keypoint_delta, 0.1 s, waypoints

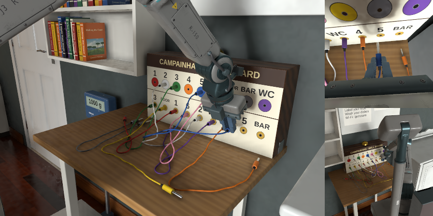R 198 295 703, 34 86 38, 75 0 -67, 12. Camera 394, 0 32 95, 100 -1 0

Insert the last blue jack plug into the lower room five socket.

R513516497503500498486500517
